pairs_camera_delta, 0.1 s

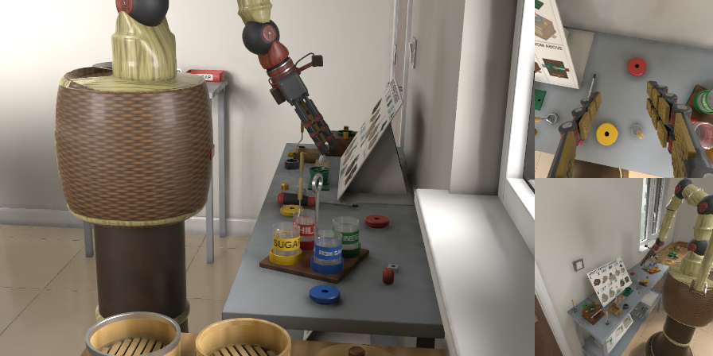R 129 -89 1705, 52 81 29, 10 27 -96, 66. Camera 603, 1 -96 -29

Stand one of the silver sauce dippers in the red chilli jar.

position x=+19 y=-27 z=+48 rotation rx=+0.7 ry=-6.1 rz=-2.4
